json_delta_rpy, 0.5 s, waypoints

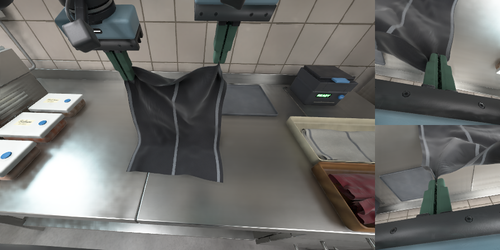R 504 -47 301, 31 2 -95, -3 100 1, 2. L 502 157 259, 31 0 -95, -2 100 0, 2. Base. Head 3 46. Camera 205 4 402, 70 3 -72, 5 -100 0

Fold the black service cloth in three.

{"right": {"position": {"x": -10.2, "y": 2.1, "z": -0.4}, "rotation": {"roll": 0.0, "pitch": 0.0, "yaw": 0.4}, "grip": 0.00}, "left": {"position": {"x": -10.7, "y": 1.8, "z": 0.1}, "rotation": {"roll": 0.0, "pitch": 0.0, "yaw": 0.5}, "grip": 0.00}, "base": {"forward": 10.2, "left": 0.8, "turn_left": -0.3}}
